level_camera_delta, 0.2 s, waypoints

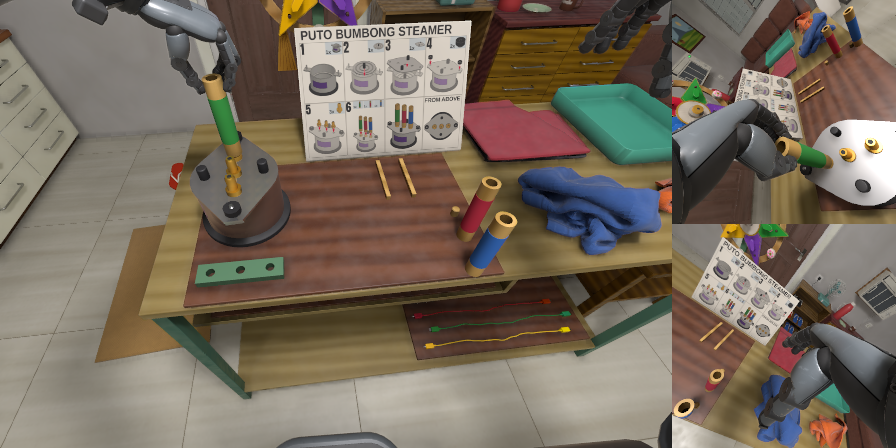R 352 165 391, 0 100 0, -6 0 100, 96, tips 17 -13 122, 29 106 123, 6 107 125, -18 107 121. L -205 248 509, -6 99 14, -92 0 -40, 22, tips 17 -27 123, 25 -67 125, 6 -64 124, -14 -59 121. Camera 1326, 0 77 64, 100 0 0

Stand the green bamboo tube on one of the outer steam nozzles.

R500500500 L499503499500500500485t502483495i499513496m500505498r499499500
